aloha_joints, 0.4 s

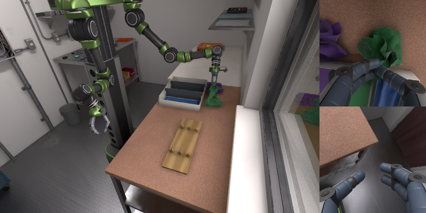R joints 61 -22 133 34 -108 41, 298 -448 140, 39 -42 -82, -24 -91 35, 26, tips 0 -22 145, 12 21 147, -12 21 147. L joints 18 38 63 40 -100 94, 681 345 156, 2 2 -100, 26 -97 -1, 0, tips 0 11 143, 12 4 143, -12 -1 145. Torso joints 680. Base. Camera 996 -829 768, -48 67 -57, 84 54 -6
[0.315, 0.671, 1.096, 0.695, -1.737, 1.635, 0.00, 0.000, 0.011, 0.143, 0.012, 0.004, 0.143, -0.012, -0.001, 0.145, 1.061, -0.385, 2.322, 0.589, -1.883, 0.711, 0.20, 0.000, -0.022, 0.145, 0.012, 0.021, 0.147, -0.012, 0.021, 0.147, 0.680, 0.000, 0.000, 0.000]

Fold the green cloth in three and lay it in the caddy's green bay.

[0.275, 0.723, 1.262, 0.748, -1.857, 1.816, 0.00, 0.000, -0.014, 0.127, 0.012, 0.022, 0.131, -0.012, 0.022, 0.132, 1.062, -0.385, 2.322, 0.589, -1.883, 0.710, 0.20, 0.000, -0.022, 0.145, 0.012, 0.021, 0.147, -0.012, 0.021, 0.147, 0.680, 0.000, 0.000, 0.000]
